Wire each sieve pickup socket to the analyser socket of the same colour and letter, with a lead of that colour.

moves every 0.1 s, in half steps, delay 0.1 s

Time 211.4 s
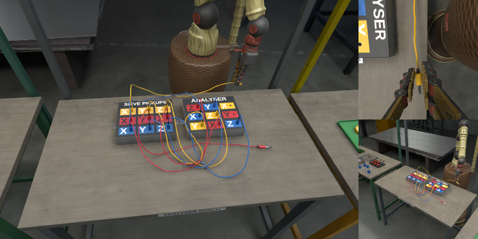C549 R576677472483599498487500599013e546528524

R499452475495504540500
R502456474495504540500
R502460474495504540500
R500464471495502540500
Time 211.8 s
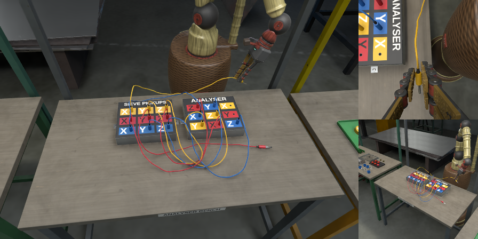C549 R576669467460591496489500599013e552529520

R500470471496502538500
R501476469496504538500
R501482467495504540500
R503488466497502540500
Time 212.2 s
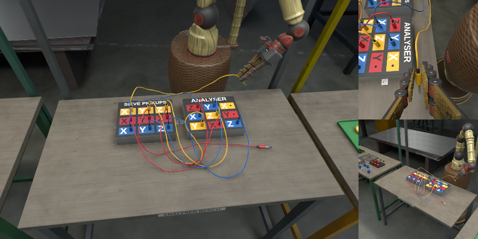C549 R577663460436577495492500600013e565533511

R504496464497502540500
R502500464498502538500
R500506461498502538500
R498512461498502538500
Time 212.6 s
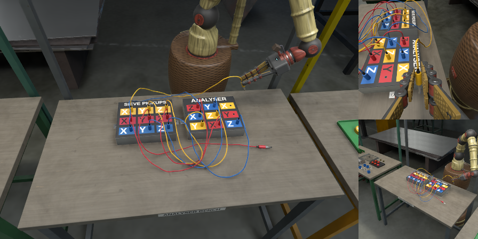C549 R578663450415553495494499600013e585546497

R492518461497502540500
R484520464496502538500
R470520469497502534500
R459520474497502530500
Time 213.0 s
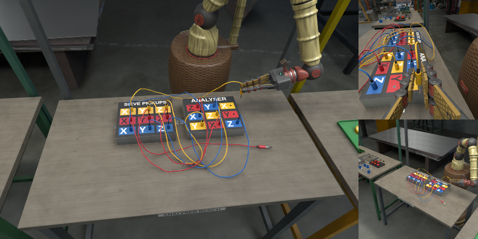C549 R576668442404528497497500600013e597562484

R454518484500500520500
R461514493499500512500
R475504501
hold
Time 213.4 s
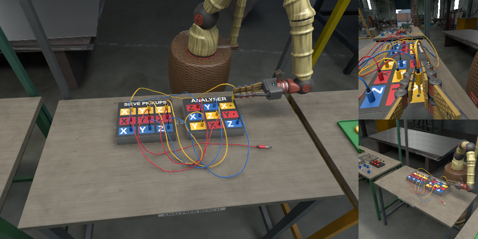C549 R569671439401517498498500600013e598569479

hold
R500498502
hold
hold
R496502499
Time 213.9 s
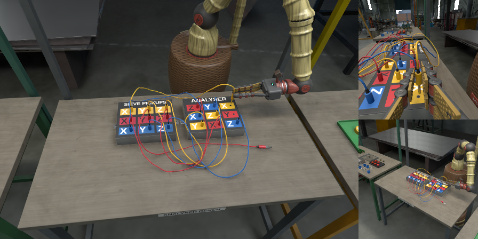C549 R568671440401517497497500600013e598569479

R495508495
R497514495
R498516500
R497518503
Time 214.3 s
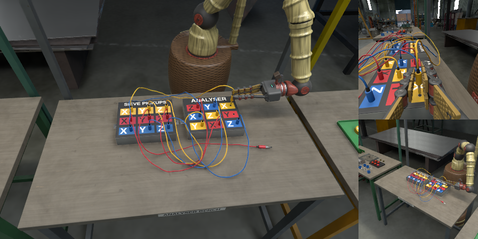C549 R568673438401517497497500600013e598571477

R497518503
R498520502500498498500
R498520502
R498522502
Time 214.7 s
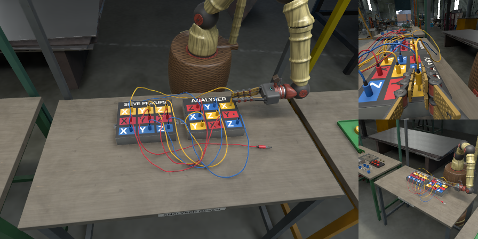C549 R568678439401517497497500600013e600575476

R498516502499500496500
R496520501
R496524501500500492500
R496528499
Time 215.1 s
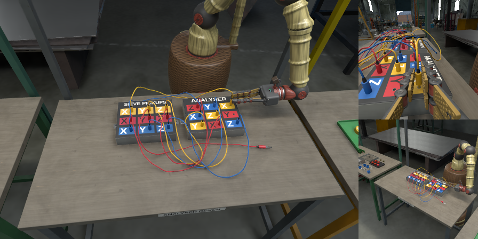C549 R568679439401516497497501600013e601577475

R496526499502500492500
hold
R496514501
hold
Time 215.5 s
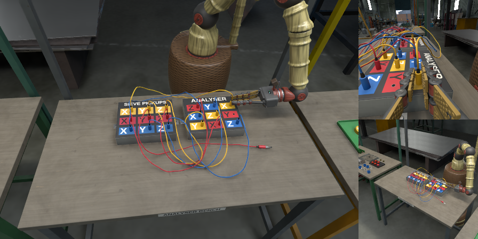C549 R568681439401517497497500600013e601578475

hold
R496520501
R496524501500500490500
R496526501
hold
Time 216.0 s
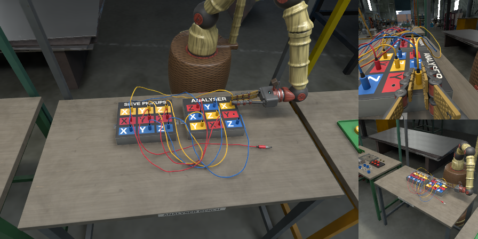C549 R568681439401517497497500600013e601578475

hold
hold
R494508501499498494500
R494500501500498498511
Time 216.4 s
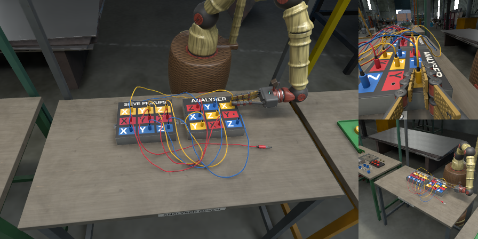C549 R569682439401517498497500600013e601578474

R494498501500500500500
hold
hold
R494498501498498498500
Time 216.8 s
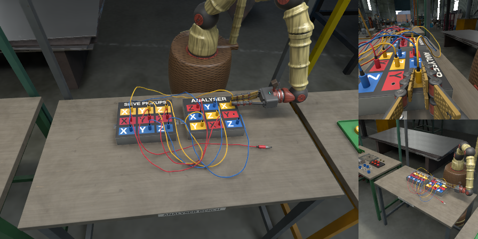C549 R569682439401516498498499600016e601578475

hold
R503494503
R518492504498500498500
R534486503499500494500
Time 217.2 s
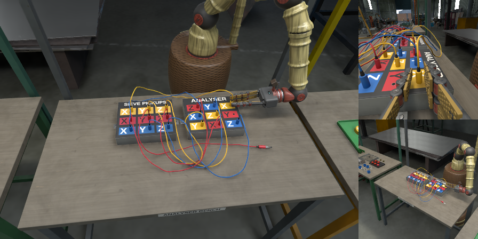C549 R570682439402517497497500600024e602578475

R545474502500502482500
R545464500501504469500
R538460494500506463500
R532464487502506464500
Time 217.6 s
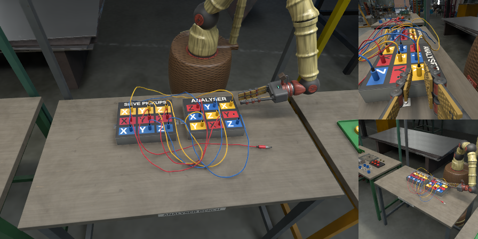C549 R578677438405532498498500600024e600570479

R524470475502506464500
R520474466500504463500
R513476458498504461500
R508478457498506461500
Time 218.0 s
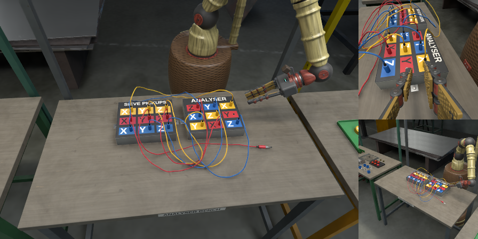C549 R584671431420559502502500600024e588555483

R506480454498506463500
R505482452498504463500
R505484452496504462500
R505486452496504462500
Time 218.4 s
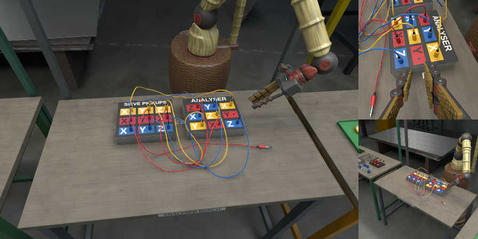C549 R585668422436577504506499600024e580549483

R505490452496504462500
R503494451496504462500
R502498453496504462500
R502502453496504462500
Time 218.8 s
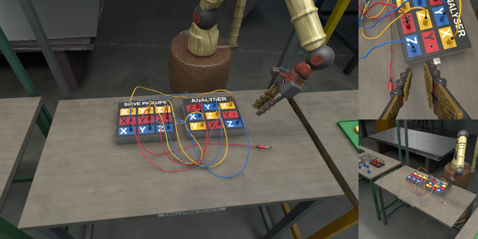C549 R586667412460591504509500600024e570544483

R502504453496504462500
R502508453494504462500
R502514453494504462500
R502520455494504464500
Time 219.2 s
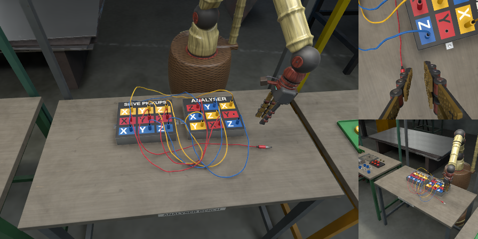C549 R587669401487599502512500599024e562543481

R501530459496504464500
R500536463495504466500
R498534471495504474500
R500526482496502483500
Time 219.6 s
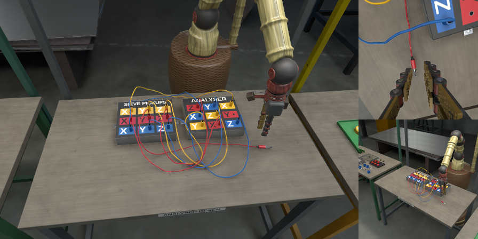C549 R587677391513599499516499599024e555546474

R499514494
R500504502498500498500
hold
hold
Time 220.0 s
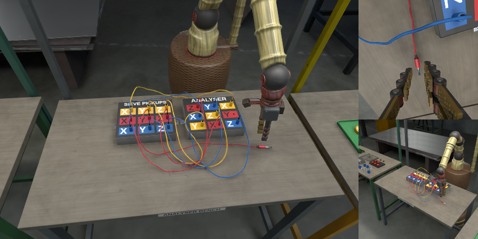C549 R588679390517599498516500599024e554547473

R498510502500496500500
R498524500500492500500
R498542500500488500500
R498550500500486500500
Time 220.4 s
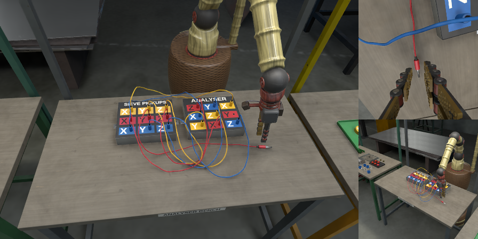C549 R588683390517599498512500599024e555549471

R498554502500488500500
R498546502498492498500
R497534503
R498520502498498500476
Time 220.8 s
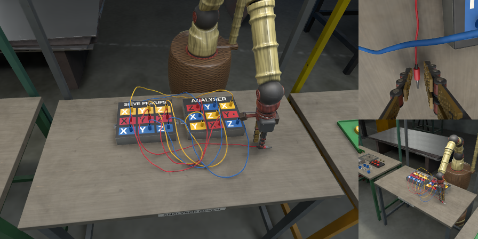C549 R588694390517598500504499600024e556555466

R498510502
R498504502
R498502502
hold
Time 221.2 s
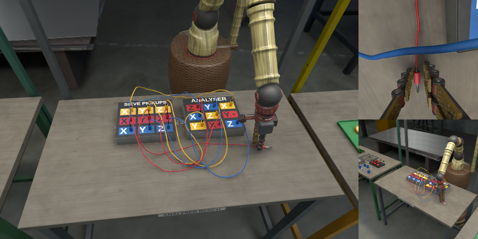C549 R588697390517599500504500600014e556557464

hold
hold
hold
R496482501499500504500
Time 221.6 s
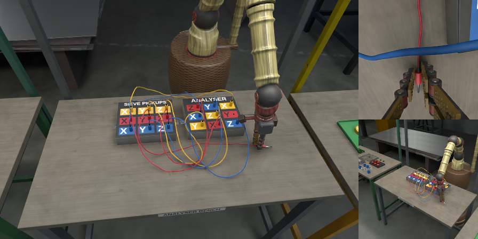C549 R588697390517599500503500600013e556557464

R495462503500500510500
R495442505502498521500
R492432508501498531500
R490432510500496537500
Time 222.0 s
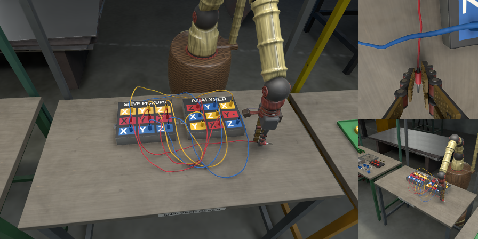C549 R587689390507600500503500600013e558553467

R489434512502496537500
R489442514502498539500
R491446514500498539500
R492450519499496541500
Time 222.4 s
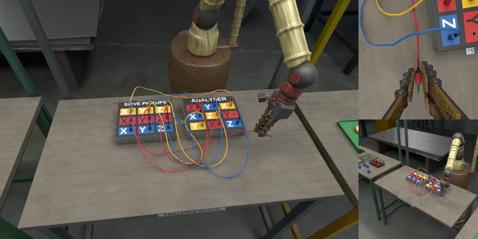C549 R585676392480598500501500600013e564549472

R493452521501496541500
R494458525501496541500
R494464527500498539500
R493470531500498539500
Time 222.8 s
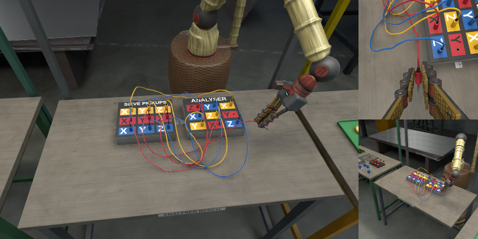C549 R584667397453588499498500600013e571550474

R492474535500496539500
R493482539499496541500
R492488543497498540500
R493496548498498538500
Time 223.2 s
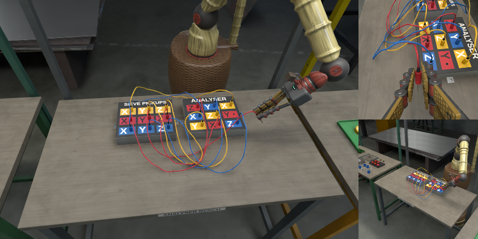C549 R583663404430571497495500600013e580553476

R493502552498496538500
R491506557499496541500
R491510557498498538500
R485516558498498538500
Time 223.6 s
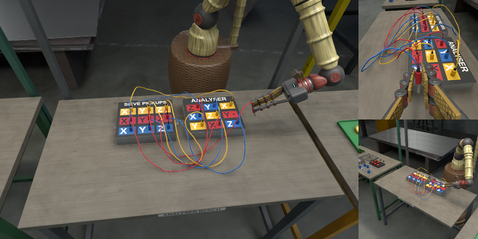C549 R582664415413548493492500600013e589559477

R476518554498498538500
R461520545497498534500
R450522532498498528500
R449518517498498518500
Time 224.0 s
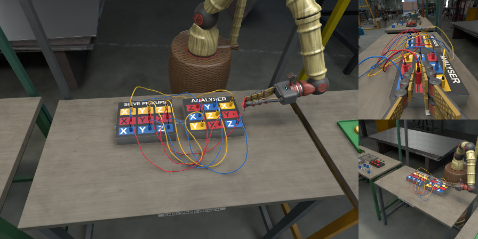C549 R577668425403524491490500600013e597568477

R459512507500500510500
R477504503
hold
hold
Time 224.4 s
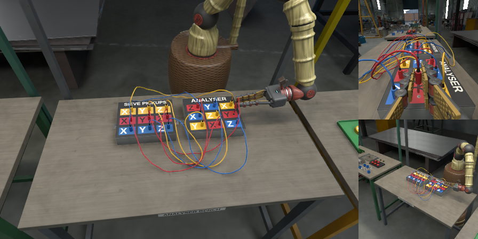C549 R570671426402517490490500600013e597572475

hold
R496504501
R494512501
R494514501
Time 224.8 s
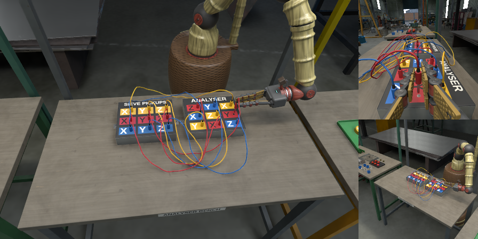C549 R570672426402517490490500600013e597572474

R498512502
R497512503
R497512503
R498508502
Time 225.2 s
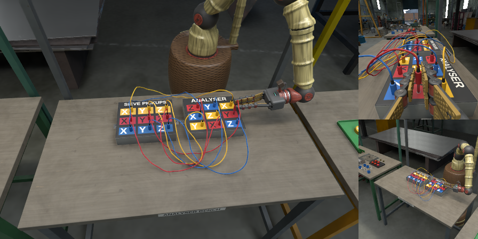C549 R569676426402517490490500600013e598575473

hold
hold
hold
hold
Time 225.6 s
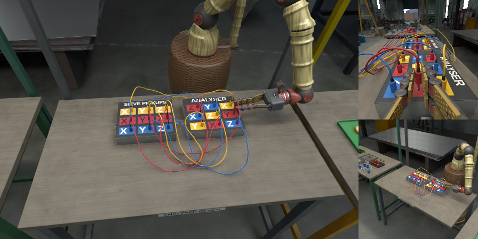C549 R569676426402517490490500600013e599576473

R498506502
R498518502498500498500
R498526502
R496532501501500494500
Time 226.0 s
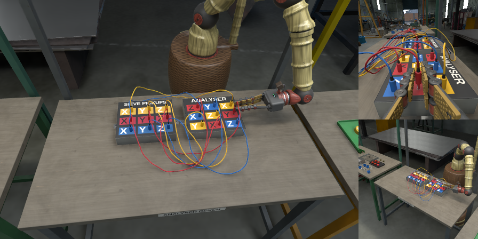C549 R570678426402517490490501600013e599577472

R495534503
R495538503502500492500
R493532503
R493520503502500492500
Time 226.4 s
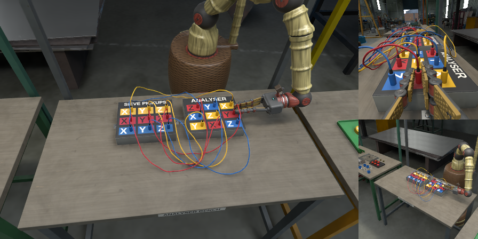C549 R570682426402517490490500600013e601581471

hold
hold
R493508503501500496500
R495502503500500500511
R495500503
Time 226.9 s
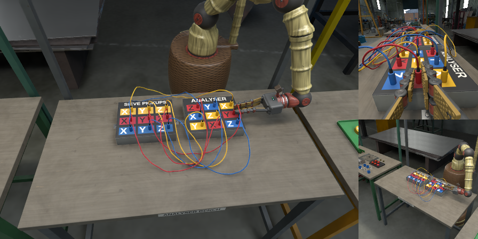C549 R570682426402517490490500600013e600580471

hold
hold
hold
R497494503
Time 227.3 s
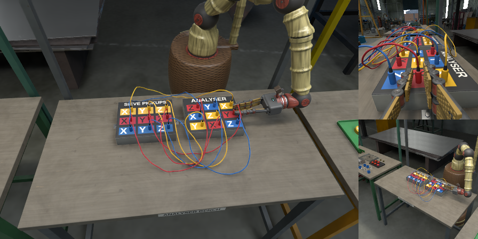C549 R569683425402517490490500600024e600580471

hold
hold
hold
R515494505
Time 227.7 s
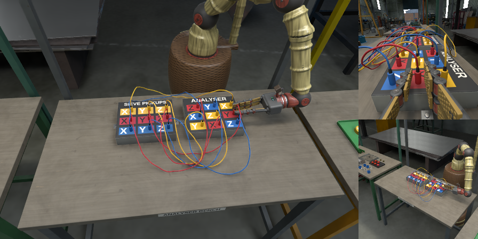C549 R569682426402517490490500599024e600580471

R534486505500500498500
R554470508501500494500
R560454505501500488516
R554434498502500484500
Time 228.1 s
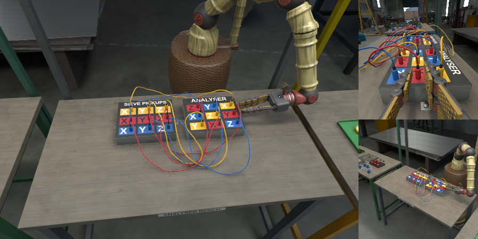C549 R578678427402520490490500599024e602579474

R539422488502500484537
R524416483502500484500
R517418479502500484540
R510434482501500486535
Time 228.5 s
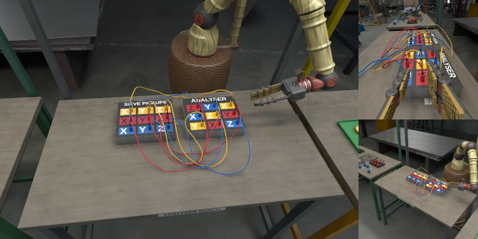C549 R586662424406532490490500599039e599566480

R505454489502500490500
R501476496
hold
hold
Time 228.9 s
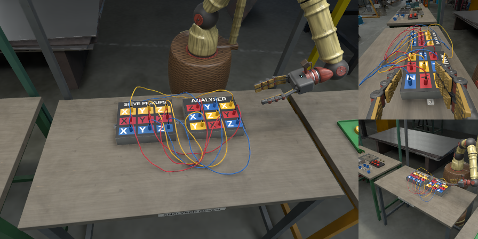C549 R587655421408538491490499599070e594558482

R498496502
hold
hold
R498496502
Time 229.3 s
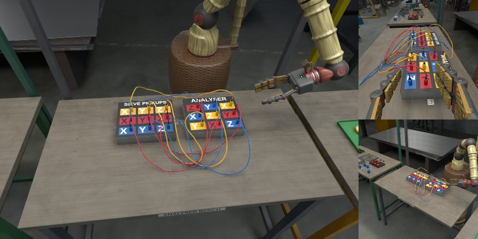C549 R587655421408537491490499599070e594559482

R498496502
hold
hold
hold
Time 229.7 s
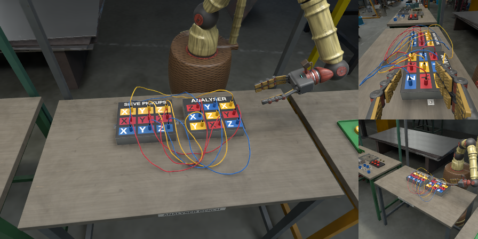C549 R587654421408537491490499599070e594559482

done
